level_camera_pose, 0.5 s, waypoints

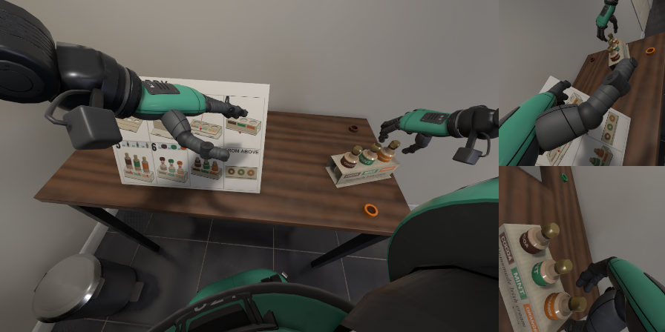R 436 366 366, 20 95 24, -67 -5 74, 48, tips 15 15 125, 24 78 126, 6 78 125, -10 41 61, -21 40 55. L -82 247 234, 10 99 9, -76 14 -63, 82, tips 116 -44 45, 27 -143 97, 3 -139 116, -7 -127 114, -17 -39 55. Base. Camera 487, 2 80 60, 100 -3 0
R609591341520595524433495574048t500500500i500500500m500500500r500500500l500500500 L480562308510599509424514437082t500500500i500500500m500500500r500500500l500500500 B500500500

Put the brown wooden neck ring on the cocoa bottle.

R609589341520595524433495574053t500498500i500503500m501502500r500500505l500499504 L480562308510599509424514437081t500500499m496501501r504500499
